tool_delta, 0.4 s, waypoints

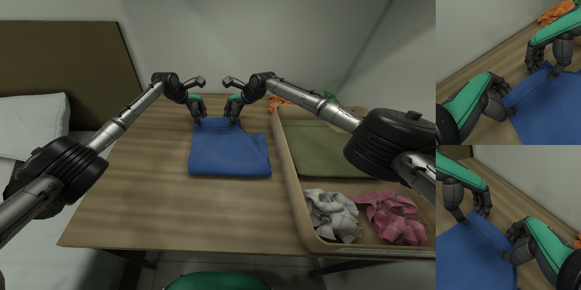R 44 450 529, -25 94 -23, -25 16 95, 29, tips 15 25 124, 21 69 125, 4 69 126, -13 69 121, -28 71 110. L -67 449 528, 25 94 -23, -25 -17 -95, 31, tips 15 -24 124, 21 -70 125, 4 -70 125, -13 -70 122, -27 -72 109. Base. Head 0 40. Camera 1270, 0 75 66, 100 0 0

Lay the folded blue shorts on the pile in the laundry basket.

R497512497493500499512t500491500i500508500m500508500r500509500l500509500 L495487497507499501515t500510500i500490500m500491500r500491500l500490500 E499500
